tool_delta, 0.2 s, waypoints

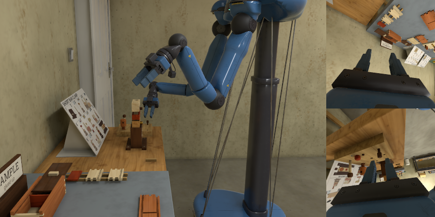R -93 453 1763, -16 69 -71, 98 0 -22, 28. L -86 153 1098, -65 64 -41, 53 -1 -85, 52. Base. Camera 540, 0 23 97, 100 0 0

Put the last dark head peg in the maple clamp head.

R504500519500500500500 L500500500 B500500500
